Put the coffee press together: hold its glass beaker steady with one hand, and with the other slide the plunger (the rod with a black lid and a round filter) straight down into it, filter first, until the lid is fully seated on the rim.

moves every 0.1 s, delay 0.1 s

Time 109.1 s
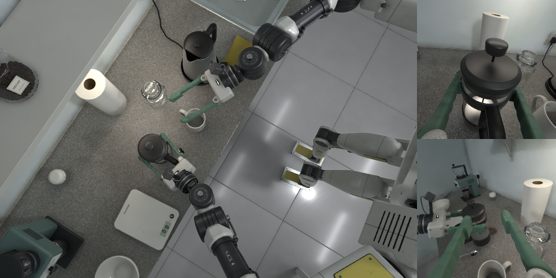C582 R476693301415526455453500588060e600670386 L451721275432535565569500572088e530643173

L493505476
L496506485
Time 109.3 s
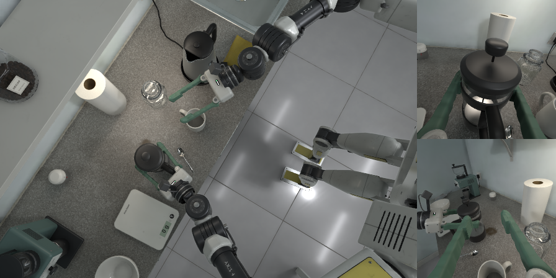C582 R476693301415526455453500588060e600670386 L448722266432534565569500572088e532644168

L498506493
L499504498
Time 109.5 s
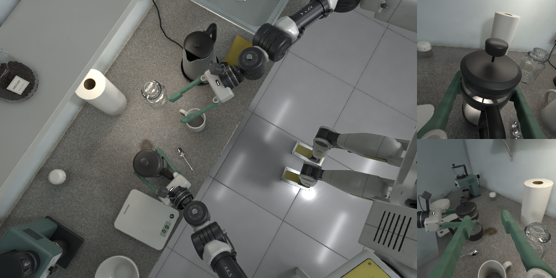C582 R476693301415526455453500588060e600670386 L447723264432535565569500572088e532644167

L500504500500500500536
hold
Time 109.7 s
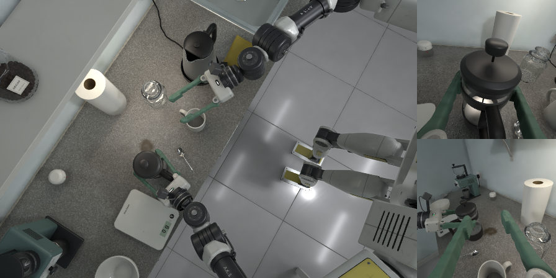C582 R475693301415526455453500588060e600670386 L447724263432534565569500572088e532645168

L501501499
L501500499
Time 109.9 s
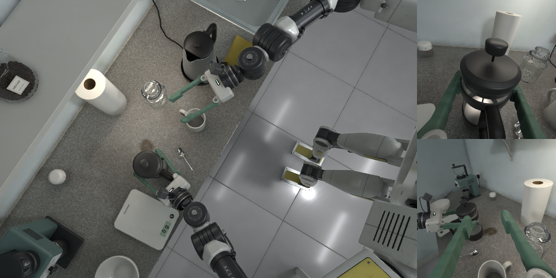C582 R476693301415526455453500588060e600670386 L447724263432534565569500572102e532645168

hold
L505498496
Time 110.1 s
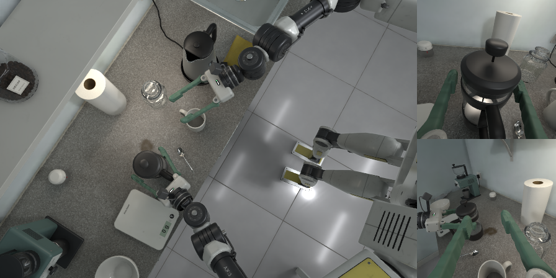C582 R476693301415526455453500588060e600670386 L447724263432534565569500572124e532645168

L511494489e509498483
L522489479e517496470
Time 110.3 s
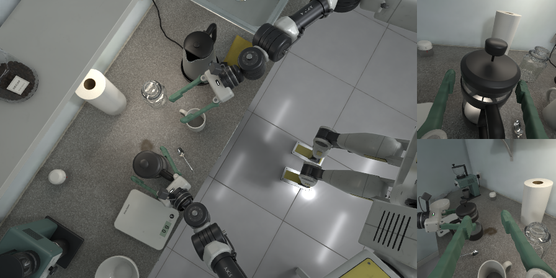C582 R476693301415526455453500588060e600670386 L448723262432534565569500572124e534644164

L531485470e526493459
L533484468e531496456
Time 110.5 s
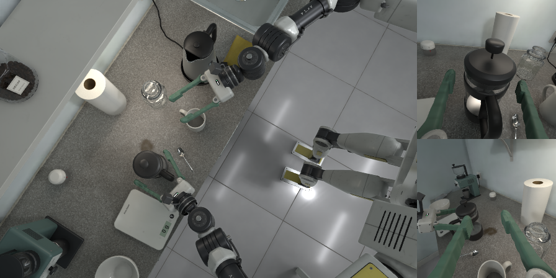C582 R476693301415526455453500588060e600669386 L452722258432534565569500572124e536644160

L531484472
L525487479
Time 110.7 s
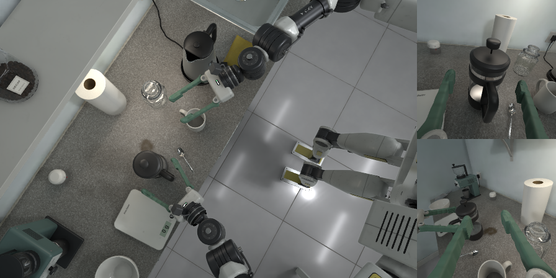C582 R476693301415526455453500588060e600670386 L461717249432534565569500573124e547642146

L517492485
L509496491
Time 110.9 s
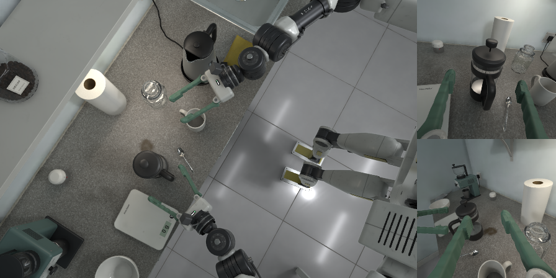C582 R476693301415526455453500588060e600670386 L465715246432534565569500573124e550643143

hold
hold
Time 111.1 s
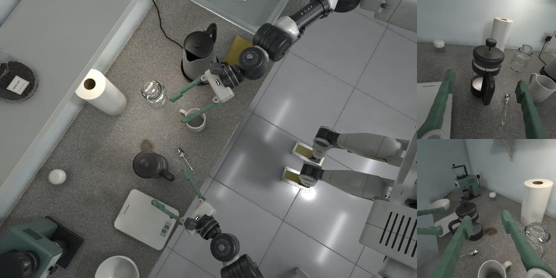C582 R476693301415526455453500588060e600670386 L468714243432534565569500572124e553643139

hold
hold
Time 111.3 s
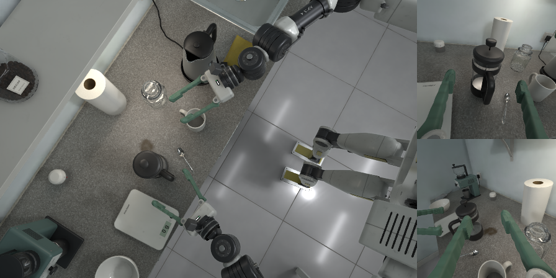C582 R476693301415526455453500588060e600670386 L468714243432534565569500572124e553643139

L500500500
hold
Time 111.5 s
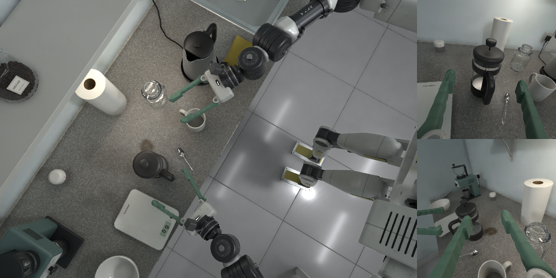C582 R476693301415526455453500588060e600670386 L468714243432534565569500572124e553643139

hold
hold
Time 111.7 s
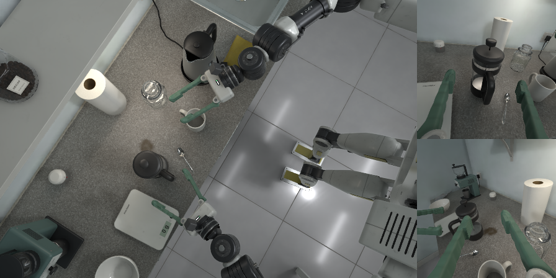C582 R476693301415526455453500588060e600670386 L468714243432534565569500572124e553643139

hold
hold
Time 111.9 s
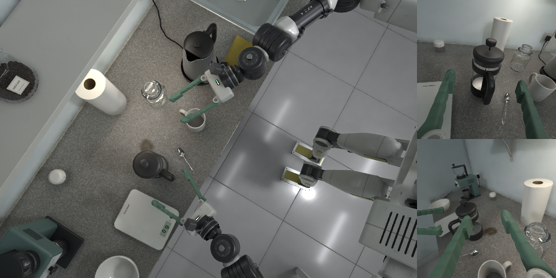C582 R476693301415526455453500588060e600670386 L468714243432534565569500572124e553643139

hold
hold
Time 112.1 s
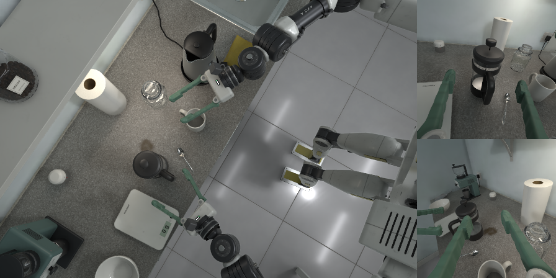C582 R476693301415526455453500588060e600670386 L468714243432534565569500572124e553643139

done
